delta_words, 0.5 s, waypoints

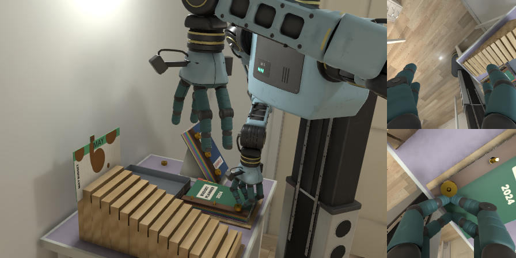R 197 605 1050, 0 100 0, -60 0 80, 0, tips 18 -8 128, 19 5 126, -19 6 127, -19 -6 127. L 24 219 621, 0 100 0, -40 0 92, 112, tips 19 66 131, 19 -66 131, -19 -66 131, -19 66 131. Base. Camera 663, 2 33 94, 100 -6 0

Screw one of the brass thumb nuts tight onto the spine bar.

R left 3 near 5 cw 9 open 1t501501501i500501501m500500501r500499501 L left 1 down 1 near 1 tipaway 0 B500500500
